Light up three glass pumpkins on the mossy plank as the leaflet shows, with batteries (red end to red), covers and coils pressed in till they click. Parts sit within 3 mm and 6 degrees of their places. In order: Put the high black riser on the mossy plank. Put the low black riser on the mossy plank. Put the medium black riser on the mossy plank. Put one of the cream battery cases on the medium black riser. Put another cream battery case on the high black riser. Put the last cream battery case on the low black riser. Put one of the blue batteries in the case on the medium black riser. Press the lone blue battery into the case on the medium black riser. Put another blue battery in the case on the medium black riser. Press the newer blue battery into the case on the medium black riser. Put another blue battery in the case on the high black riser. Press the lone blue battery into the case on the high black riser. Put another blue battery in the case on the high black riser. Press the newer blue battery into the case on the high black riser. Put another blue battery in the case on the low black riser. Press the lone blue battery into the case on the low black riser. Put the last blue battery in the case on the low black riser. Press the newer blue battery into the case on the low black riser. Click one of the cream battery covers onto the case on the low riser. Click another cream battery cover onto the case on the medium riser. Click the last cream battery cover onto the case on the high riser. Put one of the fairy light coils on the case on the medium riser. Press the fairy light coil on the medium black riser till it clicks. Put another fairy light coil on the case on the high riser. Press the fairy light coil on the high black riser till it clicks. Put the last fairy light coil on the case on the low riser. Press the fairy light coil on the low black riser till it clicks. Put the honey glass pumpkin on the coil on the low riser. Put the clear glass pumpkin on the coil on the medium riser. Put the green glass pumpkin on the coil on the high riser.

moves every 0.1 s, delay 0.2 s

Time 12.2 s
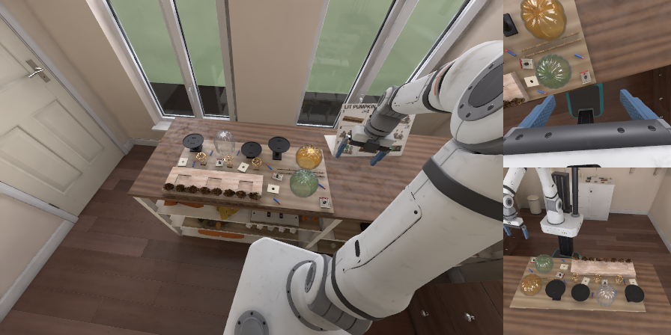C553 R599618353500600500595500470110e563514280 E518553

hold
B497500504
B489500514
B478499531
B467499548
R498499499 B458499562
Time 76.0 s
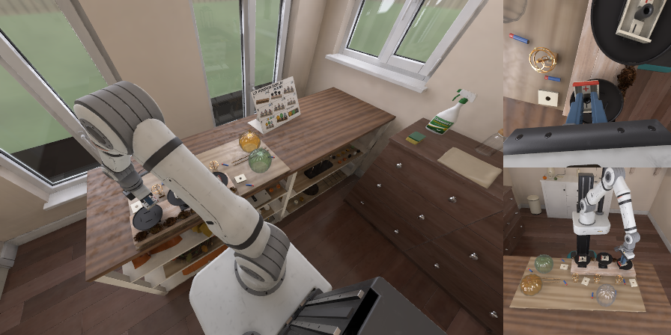C549 R393663342500600501575501434012e451537313 E460549

R497517491500509500500
R498515497
R500509499500500501500
R501503500
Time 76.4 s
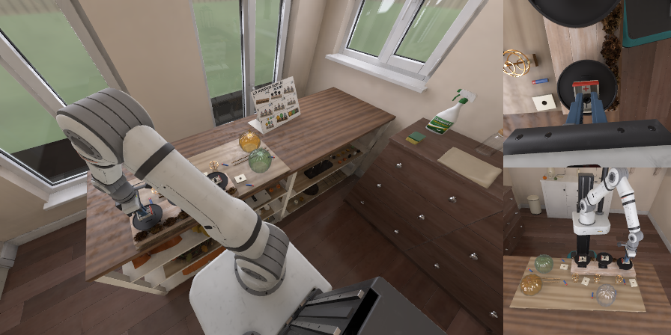C549 R390667333501600500553500415012e447539309 E460549

hold
hold
R500502500
R500504500
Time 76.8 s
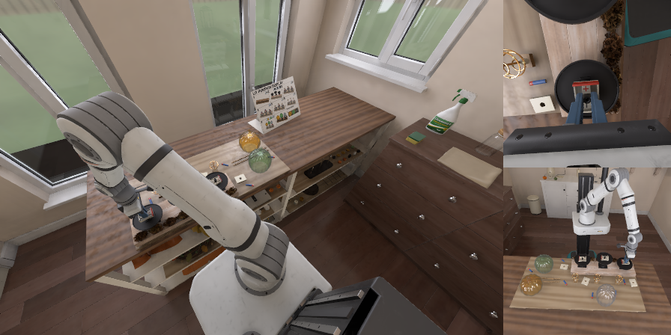C549 R390669333500600500553500415012e446540310 E460549

R500505500
R500505500
R501506500
R501506500
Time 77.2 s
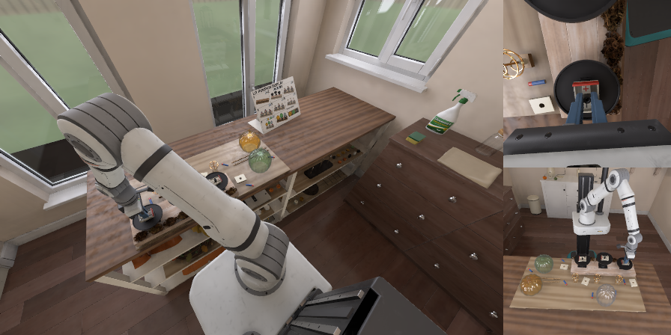C549 R390671333500600500553500415012e446540310 E460549

hold
hold
hold
R500500500500500500510
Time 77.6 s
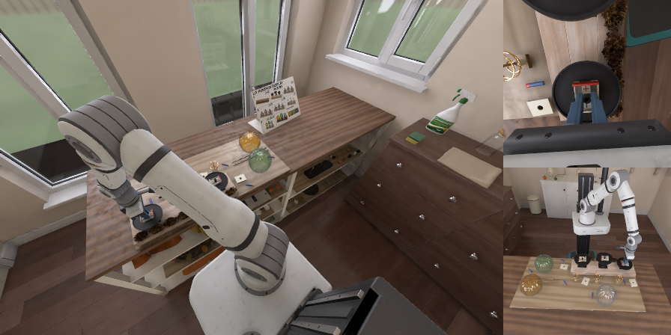C549 R390673333500600500553500415012e445541311 E460549

R500500500500500500509
hold
hold
hold
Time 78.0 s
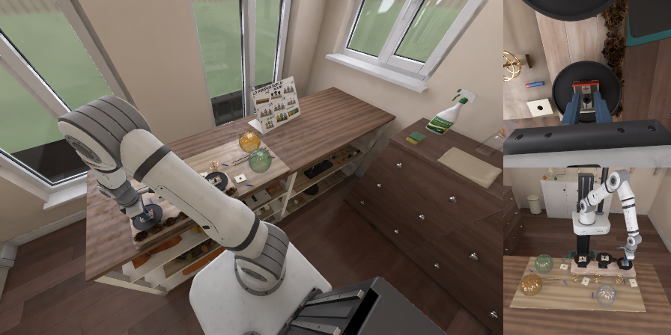C549 R390673333500600500553500415022e445541311 E460549

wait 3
R500489500
R502479501
R509475504500498500500
R518477508500496500504
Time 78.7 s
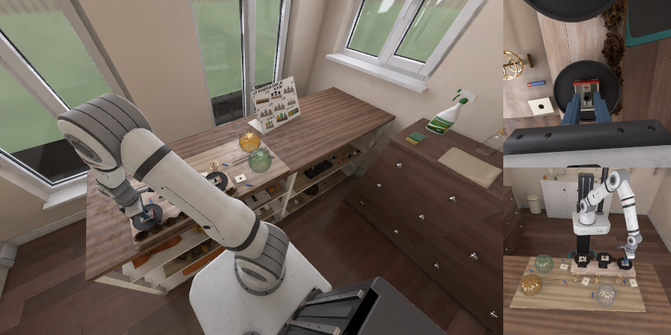C549 R390670333500600500553500415021e446541310 E460549

R531480514500493499500
R543482520500490499507
R552481525500488500500
R558479528500486500504
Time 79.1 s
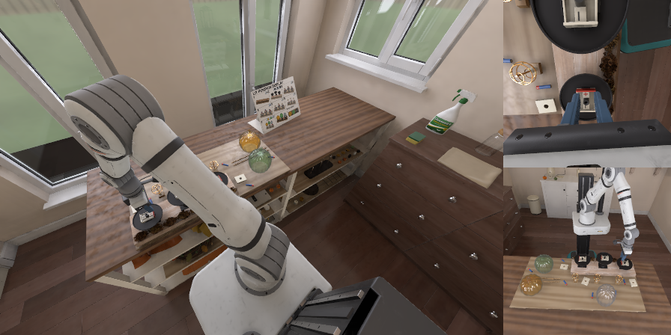C549 R400661337500600500559500419027e454533310 E460549

R561479529500486499500
R562481529500486499504
R563488530500485499500
R564496530501485499503
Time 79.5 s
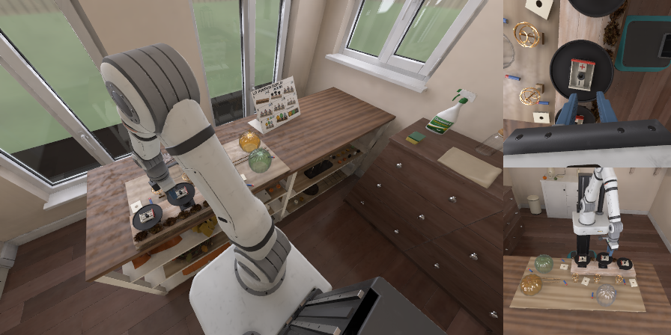C549 R424652349500600500574500432036e471524312 E460549

R563506530501485499500
R563514530501486499504
R562519531500486499500
R562521530500485499503
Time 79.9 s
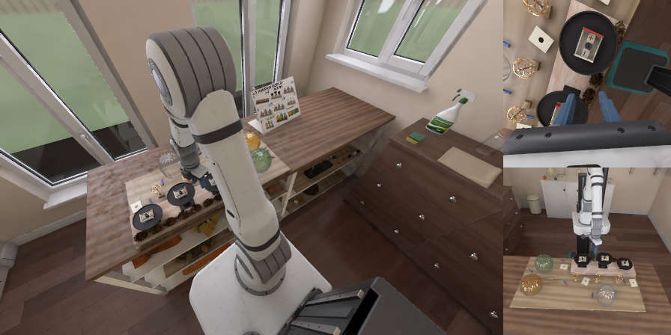C549 R450652361499600500586501450043e485520315 E460549

R562521530501485499500
R562521529501486499503
R560520528500487499500
R555519527500487499500
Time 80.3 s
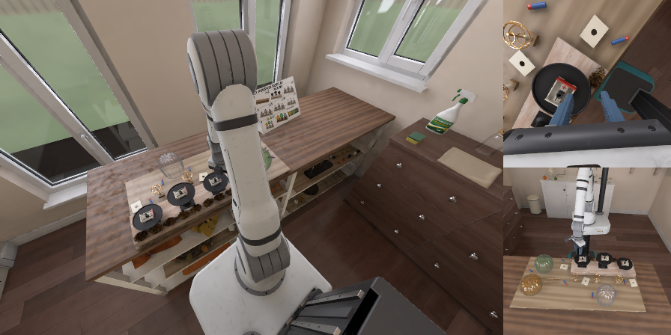C549 R476660374499600500595501469049e493522326 E460549

R547523523501489499500
R537528518501491499500
R523535512
R511538507500498499503
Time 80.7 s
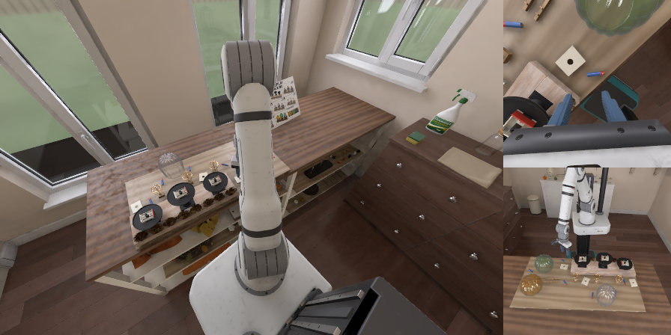C549 R497669384499600500599501485049e503528338 E460549

R504532502500499499500
R501521500
R500510500
R500503500501500500500
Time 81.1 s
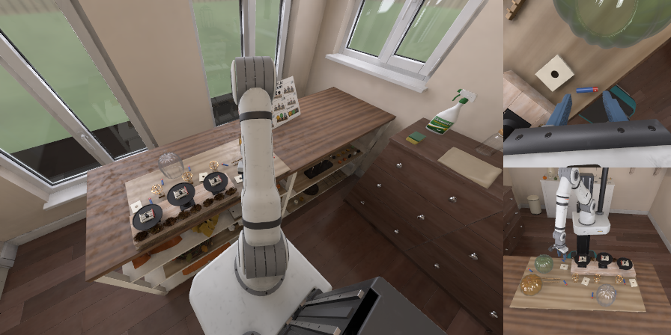C549 R502683386500600499599500489052e506537350 E460549

hold
hold
hold
hold
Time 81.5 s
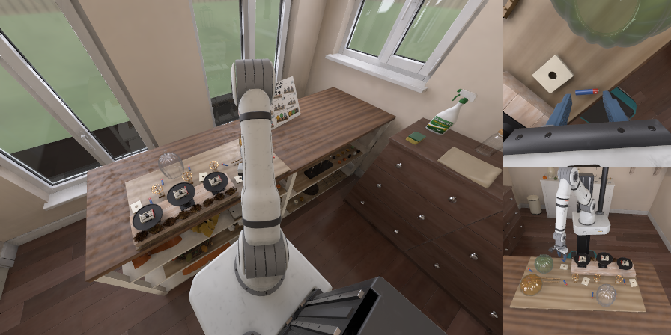C549 R502685386500600500599500489052e505539352 E460549

R500508500
R500515500
R500516500
R500512500
R500506499
